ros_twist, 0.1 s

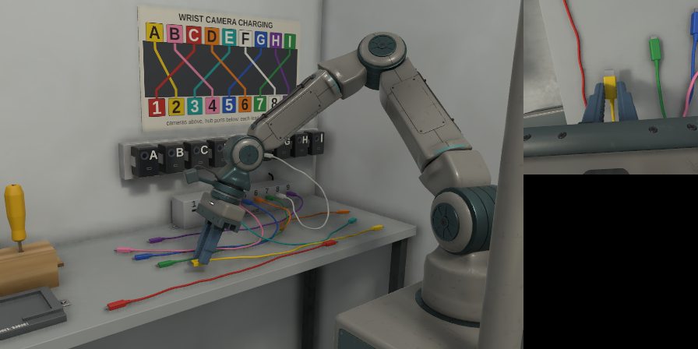R 440 320 36, 6 41 -91, 99 -11 1, 15. Camera -347 766 401, 78 -59 -21, -60 -80 2

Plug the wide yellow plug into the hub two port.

twist: {linear: {x: 0.151, y: -0.058, z: 0.060}, angular: {x: -0.01, y: -0.01, z: -0.70}}
gripper: {position: 0.000}
